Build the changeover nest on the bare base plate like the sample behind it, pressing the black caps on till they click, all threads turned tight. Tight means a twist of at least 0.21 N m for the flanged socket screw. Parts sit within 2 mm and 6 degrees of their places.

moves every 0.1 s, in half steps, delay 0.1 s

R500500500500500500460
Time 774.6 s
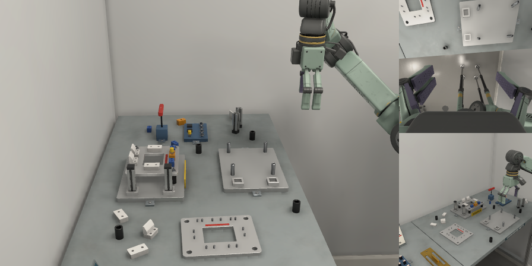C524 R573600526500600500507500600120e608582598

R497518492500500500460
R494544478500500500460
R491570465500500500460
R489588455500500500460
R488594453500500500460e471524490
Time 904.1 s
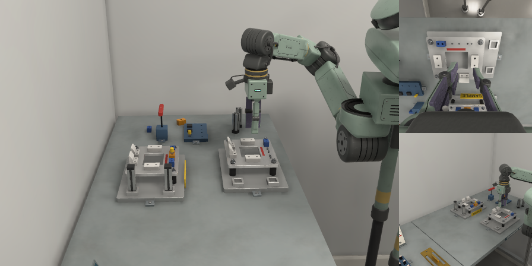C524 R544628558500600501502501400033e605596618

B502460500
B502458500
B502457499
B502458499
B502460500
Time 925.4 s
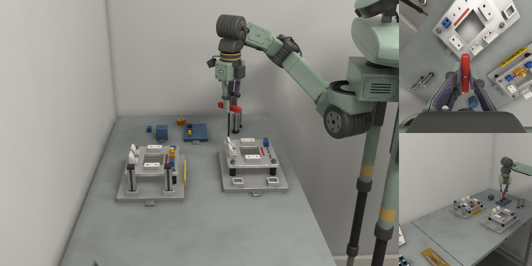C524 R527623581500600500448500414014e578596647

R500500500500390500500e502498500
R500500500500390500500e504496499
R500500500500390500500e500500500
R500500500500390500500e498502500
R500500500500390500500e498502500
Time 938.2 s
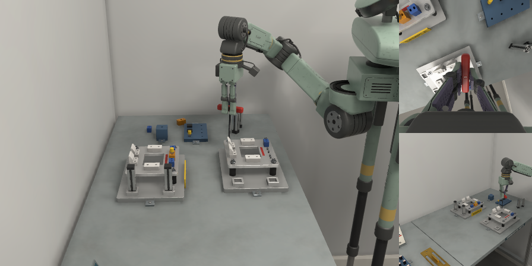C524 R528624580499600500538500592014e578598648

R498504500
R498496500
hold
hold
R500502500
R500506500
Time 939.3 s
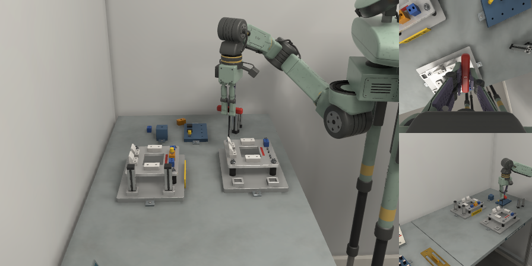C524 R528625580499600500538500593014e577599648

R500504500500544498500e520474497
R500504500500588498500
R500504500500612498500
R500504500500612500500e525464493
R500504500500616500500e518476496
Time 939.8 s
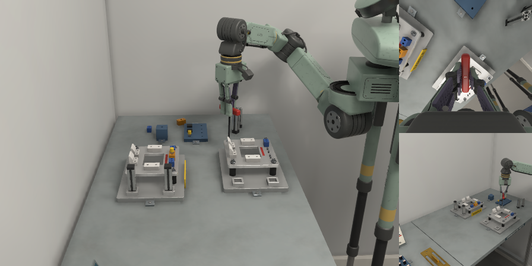C524 R527625580499600500588501548014e584590646

R500502500500614500500e508488497
R500502500500616498500e502498500
R500502500498614500500e498504500
R500502500498614500500e500500500
R500502500500612500500e502498500
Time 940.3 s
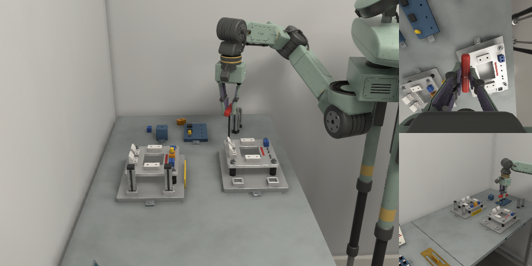C524 R527625580499600500588501452014e585588646

R498502500500612500500e498502500
R498502500500612500500e496506503
R498502502498612500500e500502502
R500502502498614500500e502500502
R500502500500614500500e500502502
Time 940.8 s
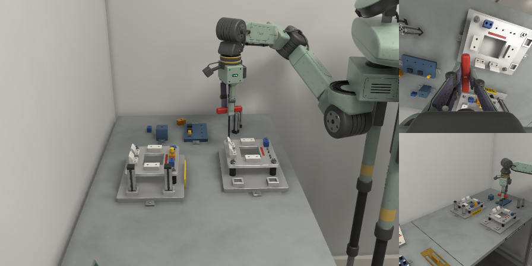C524 R527625581500600500507500400014e585588646

R500502500500612500500e496504501
R500502500500612500500e500500500
R500502500500610500500e502498500
R500502500500614500500e498502500
R498502500500612500500e496506501
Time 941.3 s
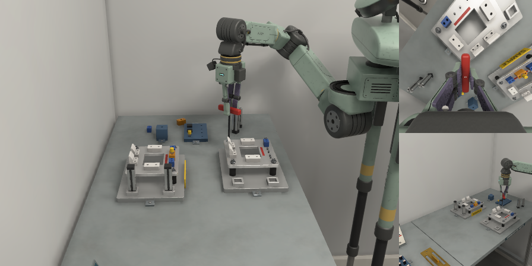C524 R527625581500600500420500440014e585589646

R498502500500612500500e506494499
R498502500500606500500e514484496
R500502500500570502500e512488498
R500502500500528502500
hold
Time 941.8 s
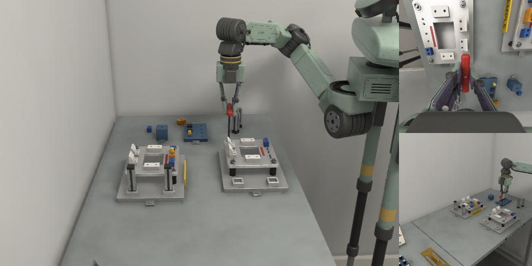C524 R527625581500600500400500506014e586587646

hold
R498496500
R498490500500496500500
R498488500500482500500
R500490500500464502500
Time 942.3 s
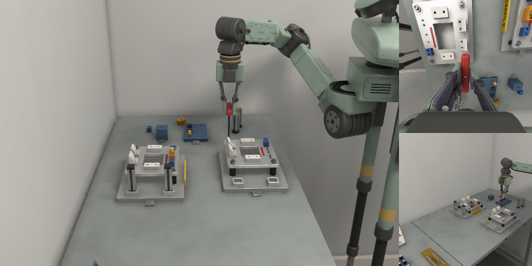C524 R527624581500600500400500502014e586587645

R500494500502434500500
R500498500502408500500e459550509
R500500500500392500500e459552508
R500502500500392500500e478530503
R500500500502392500500e492508499
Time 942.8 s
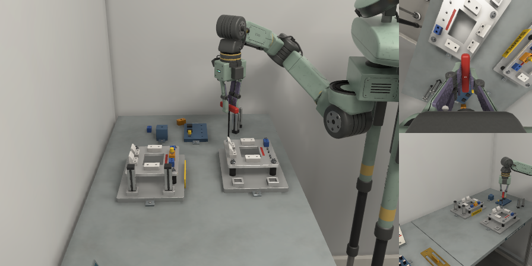C524 R527623581500600500428500431014e578596647

R500500500502392500500e498502500
R500500500500392500500e500500500
R500500500500392500500e504494499
R500498500500390500500e500500500
R500500500500392500500e496506501
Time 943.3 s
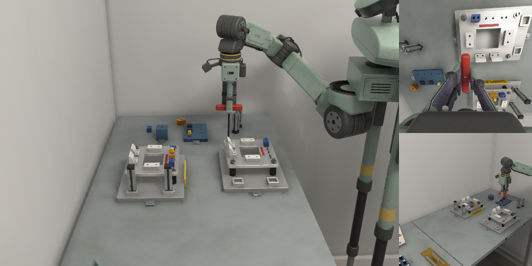C524 R527623581499600500515500401014e578596647

R500500500500390500500e500500500
R500500500502392500500e506490497
R502500500502390500500e498500498
R500500500500392500500e498504500
R500500500500392498500e500498500
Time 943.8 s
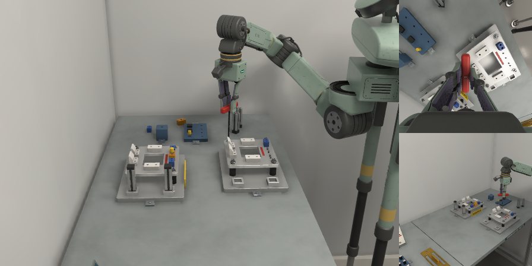C524 R527623581499600500590501456014e578597647

R500500500500390500500e502496500
R500500498500390500500e500500500
R500500500500392500500e500502500
R500500500502390500500e498502498
R500498500500390500500e500500500
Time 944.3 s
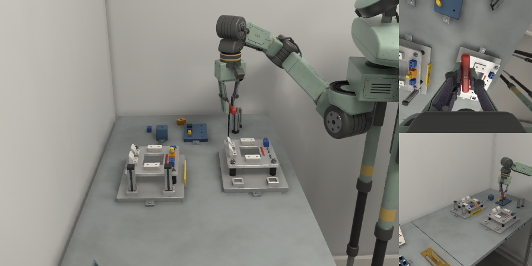C524 R527623581500600500587500549014e578596647

R500500500500390500500e504494499
R502500500500392500500e498502500
R502500500502392500500e496504501
R500500500502390500500e500498500
R500500502502392500500e498502500
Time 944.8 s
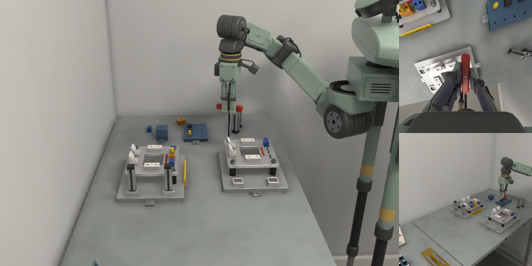C524 R527623580500600500509500600014e578596647

R500500502500396500500e498504500
R500504500500416500500
R500506500500446500500e490516501
R500504498500474500500
R500500500
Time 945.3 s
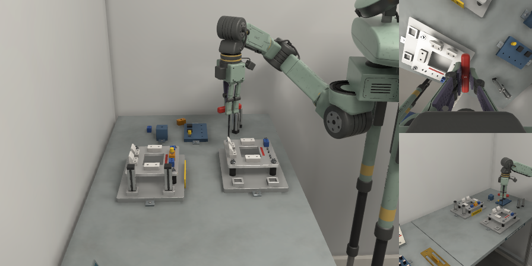C524 R527624581500600500449500586014e576599647

R500498500500498500500
hold
hold
R500508500
R500512500500508500500
R500510500500546500500
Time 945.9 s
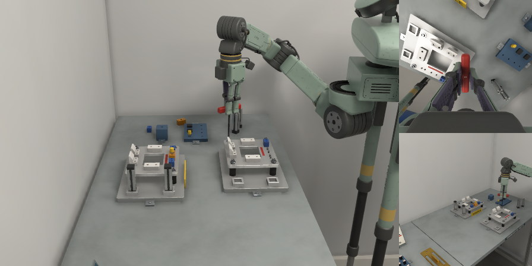C524 R527625581500600500448500586014e576600648

R500504500500590500500e536454497
R500504500500612500500
R500504500500618500500
R500504500500618500500e523466493
R500504500500620500500e505488495
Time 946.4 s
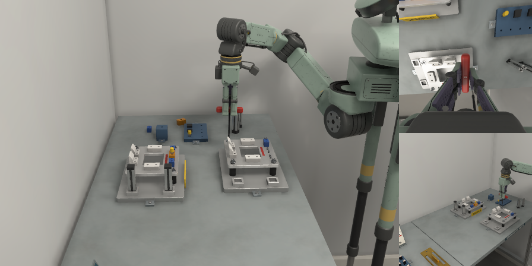C524 R527625581499600500527500596014e585589646

R498504500500618500500e498502500
R498504500500620500500e502498498
R498504500500618500500e498502500
R500504500500620500500e498504502
R500504500500618500500e497508504
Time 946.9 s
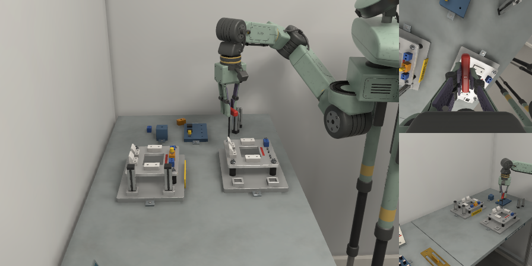C524 R527625580500600500597500526014e584589646

R500502500500620502500e498506502
R500502500500618500500e502498500
R498502500500620500500e504496499
R498502500500618500500e500500502
R500502500500618502500e498504502
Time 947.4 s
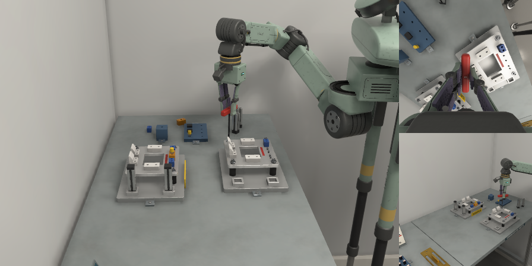C524 R527626580500600500570500428014e584589646

R500502500500616502500e504498501
R500502500500616502500e506496499
R498502502500620500500e502500500
R498502502500618500500e498502500
R498502500500618500500e502498500
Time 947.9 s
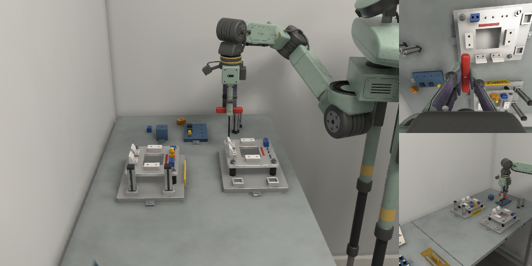C524 R527626581500600500474500404014e585589646

R500502500500618502500e500502502
R500502500500616502500e498504502
R500502500500618500500e496506503
R500502500500618500500e510486497
R500502500500612500500e510488497
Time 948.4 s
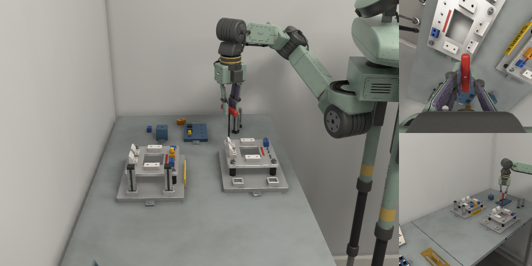C524 R527626581500600500404500473014e585588646

R500502500500574502500e504496499
R498502500500528500500
hold
hold
R500496500
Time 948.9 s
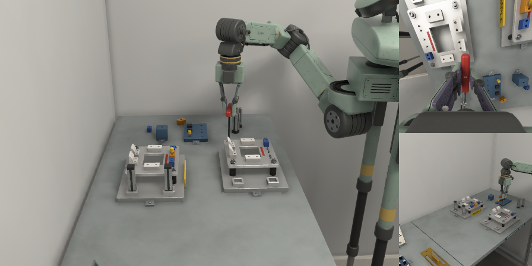C524 R527626581500600500401500517014e585588646

R500490500502496502500
R500488500502484502500
R500490500500464500500
R500496500500434500500
R498498500500408500500e461552509
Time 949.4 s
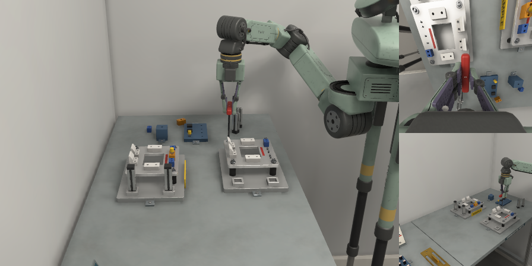C524 R527624581500600500400500500014e583590646

R500500500502394500500e467544506
R500500500502392498500e478526501
R500500500502390500500e494506501
R500500500500390500500e502498500
R500500500500390500500e504496499
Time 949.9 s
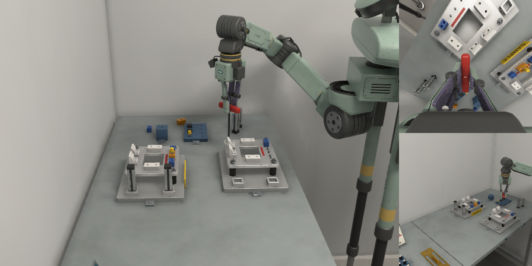C524 R527624581499600501441500419014e578596647

R500500500500392500500e500500500
R500500500500392500500e498502500
R500500500500392500500e498502500
R500500500500390500500e498500498
R500500498500390500500e498500498
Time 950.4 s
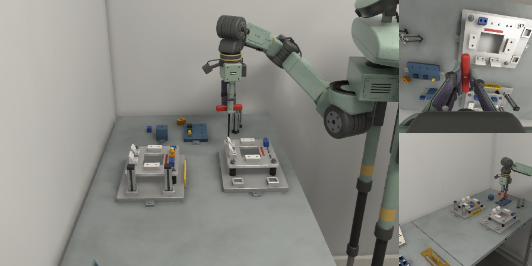C524 R527624581499600500533500405014e578596647

R500500500502390500500e498500498
R500500500502390500500e500500500
R500498500500392500500e504494499
R502500500500390500500e498502500
R502500500500390500500e496504499
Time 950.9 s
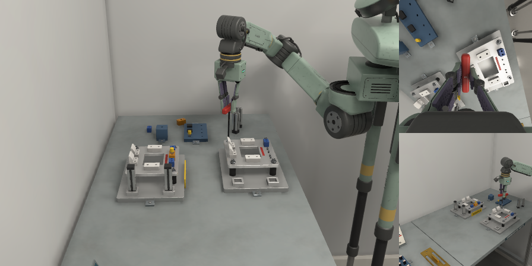C524 R527624581499600500597501474014e578596647

R500500500500392500500e502498500
R500500500502390500500e506492499
R500500500502390500500e498502500
R500500500500390500500e498504500
R500500500500390498500e500500500
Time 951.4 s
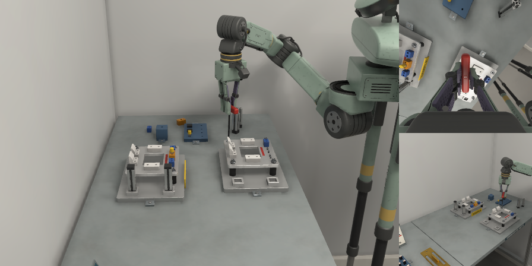C524 R527624580499600500577500564014e578597647

R500500500502392500500e502496500
R500500500502390500500e500498500
R500500500500390500500e500500500
R500500500500396500500e494510501
R500502500500418500500
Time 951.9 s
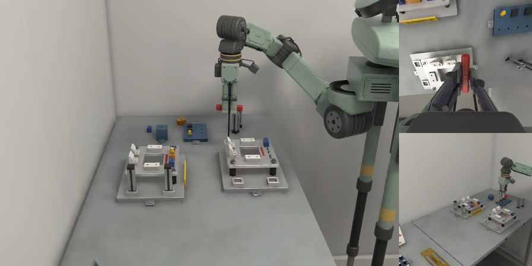C524 R527624581500600500490500600014e578597647

R500506500500446500500e494510501
R500512500500472500500
R502512502500498500500
R500510500500542500500e518478500
R498504500500582500500e534454496
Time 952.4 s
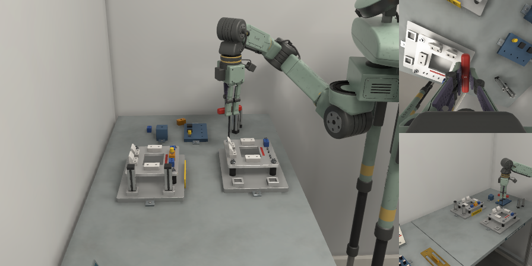C524 R528626581500600500461500592014e578597648

R500504500500604500500
R500504500500610500500e529460492
R500504500500610500500e519472493
R498504500500610500500e506490497
R498504500500612500500e500500500
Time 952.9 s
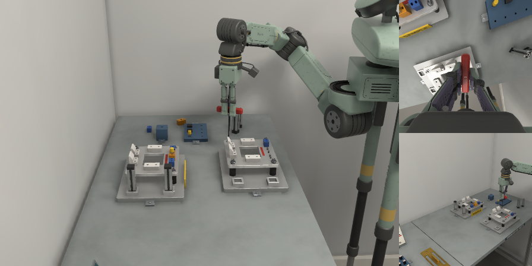C524 R527626580500600500548500588014e585589646

R498504500500608500500e498502500
R500504500500608500500e500502500
R500504500500602500500e494510503
R500504500500566500500e493514505
R500504500500528500500
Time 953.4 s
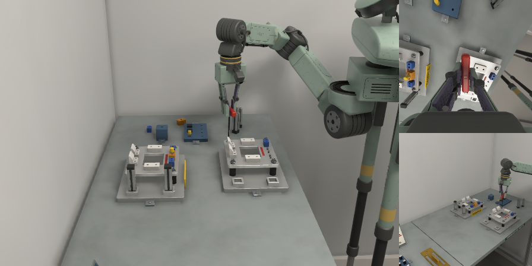C524 R527626580500600500599500516014e584590646

hold
hold
R498504500500546500500e510488497
R498504500500582500500e510488499
R498504500500568500500
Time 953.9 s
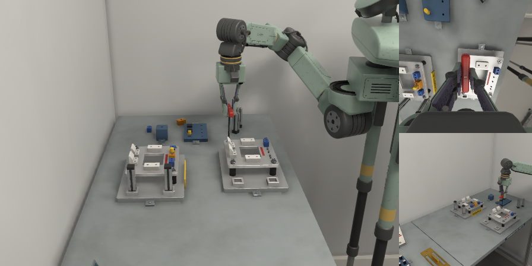C524 R527626580500600500600500490014e585588646

R500504500500528500500
hold
hold
R500504500500544500500e496508503
R498504500500582500500e498506502
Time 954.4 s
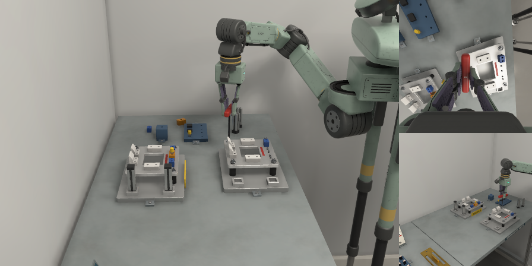C524 R527626580500600500595500469014e585588646

R498504500500570500500
hold
R500502500500506502500e499506504
Re499508504
hold
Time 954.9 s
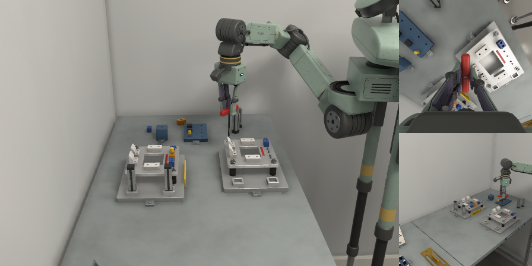C524 R527626580500600500576500435014e585588646

R498502500500508500500
R498502500500544500500e500502502
R500502502500578500500e500502502
R500502500500564502500
R500502500500530502500
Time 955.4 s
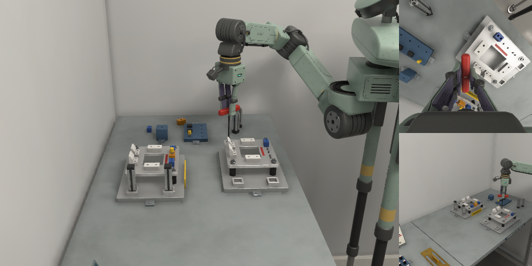C524 R527626581500600500550500414014e585588646

R498502500500508500500
hold
hold
R500502500500522502500e498504502
R500502500500538502500e491514505
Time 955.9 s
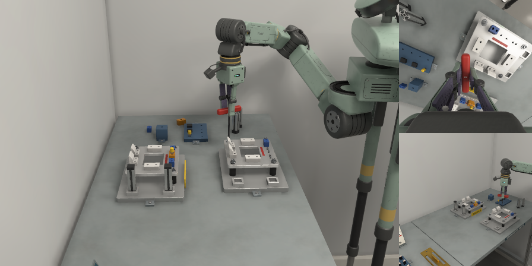C524 R527626581500600500544500410014e585588646

R498502500500532500500
hold
hold
hold
R500502500500494500500
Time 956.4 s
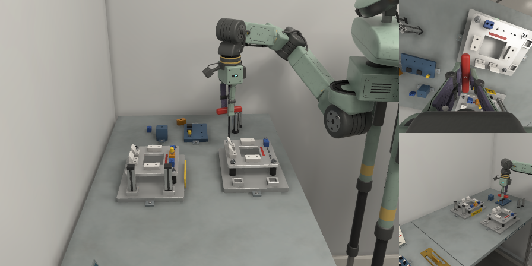C524 R527626581500600500529500404014e584589646

R500502500500486500500
R500498500
R500492500500494500500
R500486500
R500482500500492500500
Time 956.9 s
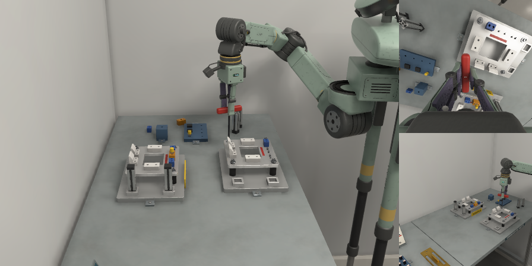C524 R527624581500600500535500406014e583590646

R500488500500458500500
R500496500500420500500
R498500500500400500500e470540504
R500500500502398500500e484518500
R500500500502394500500e496504501
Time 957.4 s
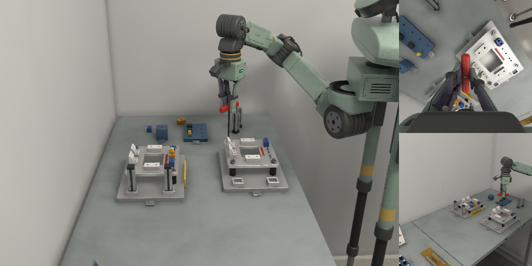C524 R527623581500600500584500446014e578596647

R500500500500394500500e500498500
R500500500500396500500e500500500
R500500500500396500500e502500500
R500500500500396500500e500500500
R500500500500396500500e500500500
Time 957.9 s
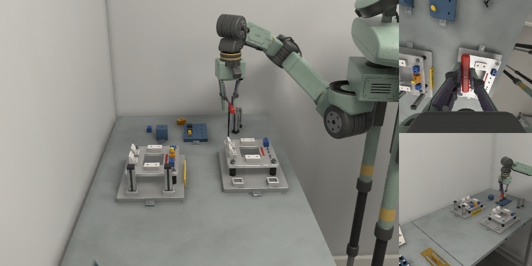C524 R527623581500600500593500537014e578596647

R500500500500396500500e500500500
R500496498502402500500e500498498
R501472490502422500500e498478488
R501448478500446500500e489468475
R502440457500460500500
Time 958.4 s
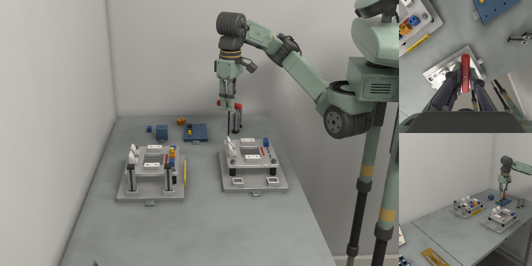C524 R527618579500600500544500590014e577593645

R502450441500460500500
R501468429502460500500
R501484419500460500500
R501498415500460500500
R501504417498460500500
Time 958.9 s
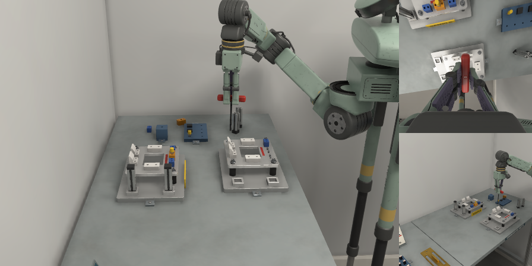C524 R528610560500600501509499600014e565589632

R502512427498464500500e458500457
R502524437500468500500e465504464
R502534453500472500500
R499542464500474500500
R499544478498476500500
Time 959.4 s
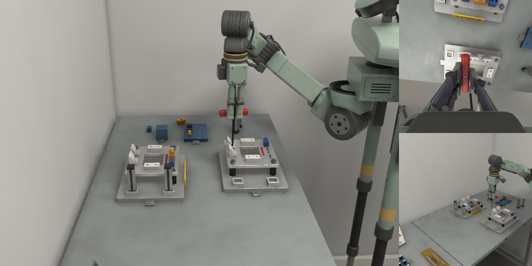C524 R528617545500600501481499598014e555591623

R500542484498478500500
R501528492500486500500
R501512496500494500500
hold
hold
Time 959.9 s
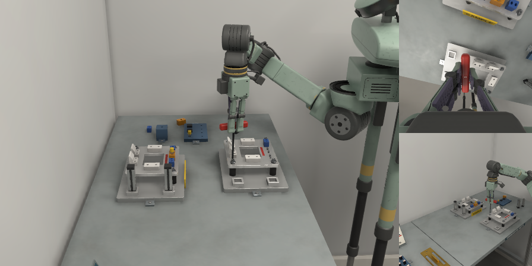C524 R528623543499600500470500595014e553595623

hold
R500502500
R500506500500498500500
R500508500
R500508500
R500508500
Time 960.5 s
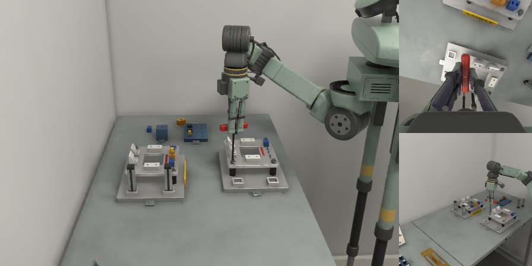C524 R528624543500600500469500595014e552596624

hold
hold
R500502500500544500500
R500502500500588500500e533454506
R500502500500610500500
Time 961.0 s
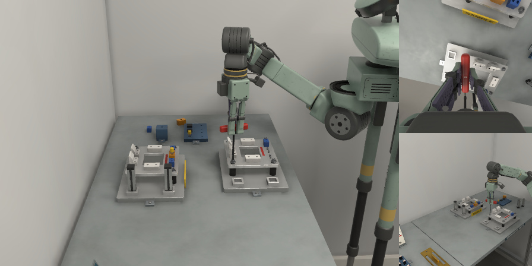C524 R528625543500600500488500599014e555592624

R500502500500612500500e523470503
R500502500500612500500e504492499
R500502500500612500500e500498498
R500502500500610500500e500500500
R498502500500610500500e496506499
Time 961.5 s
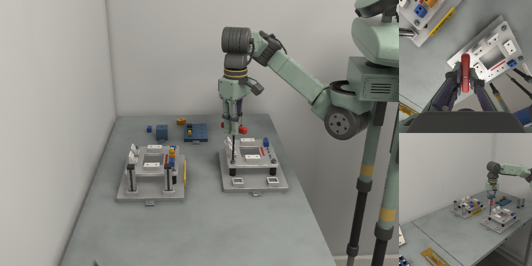C524 R528625543500600500577500564014e558588625

R498502500500610500500e492510499
R498502500500612500500e500498500
R500502500500610500500e502496502
R500502500500610500500e500502500
R500502500500612500500e498504500
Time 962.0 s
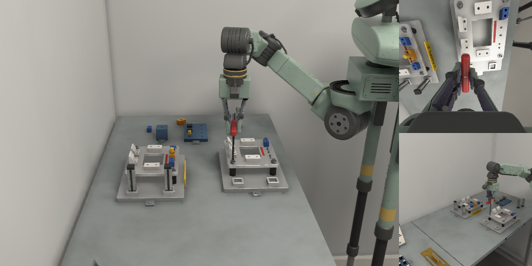C524 R528625543500600500596500472014e558588625

R500502500500612500500e500502500
R500502500500612500500e500500500
R498502500500610500500e502498500
R498502500500612500500e500500500
R500502500500612500500e496506501
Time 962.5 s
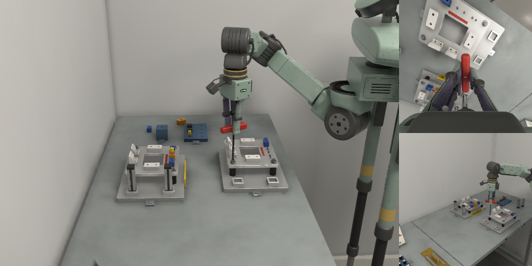C524 R528625543500600500530500404014e558588625

R500502500500612500500e502498502
R500502500500610500500e504496501
R500502500500610500500e498502500
R500502500500612500500e494508499
R500502500500610500500e502496500
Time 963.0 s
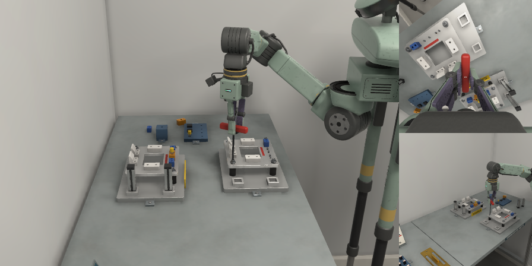C524 R528625543500600500437500423014e558589625

R500502500500606500500
R500502500500570500500
hold
hold
hold
